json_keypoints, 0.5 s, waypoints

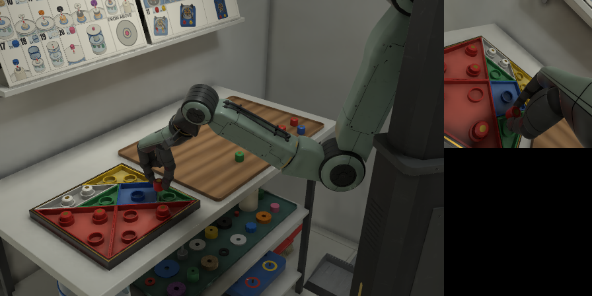R 284 480 75, 0 0 -100, 75 66 0, 12, tips 20 32 149, 21 73 150, 8 54 76, -14 52 68. Base. Camera -735 565 718, 85 -21 -48, -23 -97 1
{"arm": {"points": [283.4, 480.8, 194.8, 271.6, 469.7, 74.8, 295.8, 490.7, 74.8], "thumb": [19.9, 32.2, 148.6], "index": [21.1, 73.0, 150.3], "middle": [8.1, 53.8, 76.4], "ring": [-13.7, 51.7, 67.8]}, "base": [0.0, 0.0, 0.000]}

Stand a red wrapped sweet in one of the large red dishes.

{"arm": {"points": [234.0, 553.9, 175.7, 226.2, 547.6, 55.7, 241.3, 560.8, 55.7], "thumb": [20.7, 42.1, 146.7], "index": [22.7, 63.6, 147.8], "middle": [8.1, 53.8, 76.2], "ring": [-13.6, 50.9, 68.3]}, "base": [-0.1, 0.0, 0.000]}
